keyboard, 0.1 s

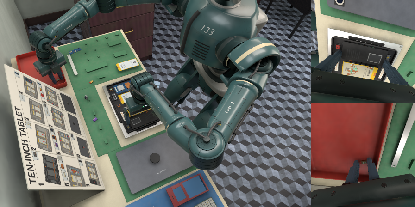R -384 825 665, 0 100 0, 70 0 72, 22. L -12 813 483, 0 100 0, -90 0 -43, 109. Base. Camera 1693, 4 83 55, 100 -5 0

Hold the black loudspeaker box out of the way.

R> z9 L> a1 r1 w1 x9
